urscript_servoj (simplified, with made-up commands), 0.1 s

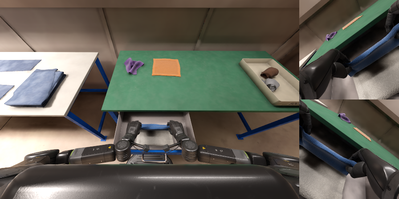R joints 14 50 -79 124 -37 -62 95, 292 -130 758, 30 14 -94, 94 10 32, 0, tips 16 46 121, 19 61 126, 3 60 125, -12 54 122, -28 56 109. L joints 15 39 -81 121 -36 -68 90, 293 66 757, 30 -15 -94, -94 11 -32, 0, tips 12 -46 122, 19 -58 126, 2 -57 126, -12 -49 122, -27 -51 110. Torso joints 334. Base. Head 0 54. Camera 69 0 1415, 57 0 -82, 0 -100 0
right: servoj([0.2412, 0.8813, -1.3865, 2.1586, -0.6372, -1.0843, 1.6592])
right: rq_move(255)
right: set_thumb([0.016, 0.046, 0.121])
right: set_index([0.019, 0.061, 0.126])
right: set_middle([0.003, 0.060, 0.125])
right: set_ring([-0.012, 0.054, 0.122])
right: set_little([-0.028, 0.056, 0.109])
left: servoj([0.2682, 0.6832, -1.4191, 2.1042, -0.6218, -1.1927, 1.5644])
left: rq_move(255)
left: set_thumb([0.012, -0.046, 0.122])
left: set_index([0.019, -0.058, 0.126])
left: set_middle([0.002, -0.057, 0.126])
left: set_ring([-0.012, -0.049, 0.122])
left: set_little([-0.027, -0.051, 0.110])
set_torso([0.334])
set_base([0.000, 0.000, 0.0000])
set_head([-0.0002, 0.9476])

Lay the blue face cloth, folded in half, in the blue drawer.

right: servoj([0.2636, 0.8877, -1.4122, 2.1553, -0.6068, -1.0876, 1.6641])
right: set_thumb([0.019, 0.070, 0.108])
right: set_index([0.020, 0.041, 0.117])
right: set_middle([0.005, 0.051, 0.121])
left: servoj([0.2677, 0.6884, -1.4202, 2.1051, -0.5958, -1.1955, 1.5556])
left: set_thumb([0.020, -0.072, 0.107])
left: set_index([0.020, -0.036, 0.116])
left: set_middle([0.005, -0.045, 0.120])
